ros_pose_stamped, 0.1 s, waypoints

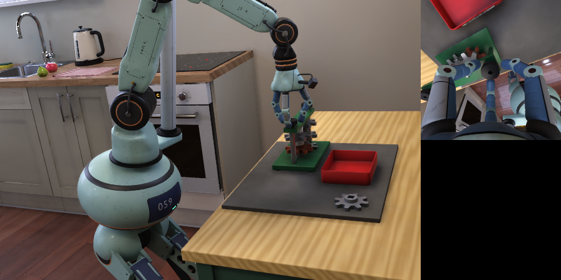R 367 219 169, 0 1 -100, -68 -74 -1, 43, tips 0 -29 147, 25 15 147, -25 14 147. Base. Camera 1054 -973 587, -61 73 -31, 79 60 -12
pose: {position: {x: 0.3668, y: 0.2186, z: 0.1690}, orientation: {x: -0.932, y: 0.363, z: -0.001, w: 0.003}}
gripper: {position: 0.0427}
thumb: {thumb_x: 0.0000, thumb_y: -0.0295, thumb_z: 0.1467}
index: {index_x: 0.0255, index_y: 0.0147, index_z: 0.1468}
middle: {middle_x: -0.0253, middle_y: 0.0144, middle_z: 0.1469}
base: {forward: 0.0000, left: 0.0000, turn_left: 0.000}

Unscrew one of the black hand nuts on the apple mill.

pose: {position: {x: 0.3661, y: 0.2188, z: 0.1689}, orientation: {x: -0.934, y: 0.358, z: -0.001, w: 0.003}}
gripper: {position: 0.0353}
thumb: {thumb_x: 0.0000, thumb_y: -0.0245, thumb_z: 0.1468}
index: {index_x: 0.0205, index_y: 0.0117, index_z: 0.1468}
middle: {middle_x: -0.0203, middle_y: 0.0114, middle_z: 0.1469}
base: {forward: -0.0006, left: -0.0003, turn_left: 0.000}
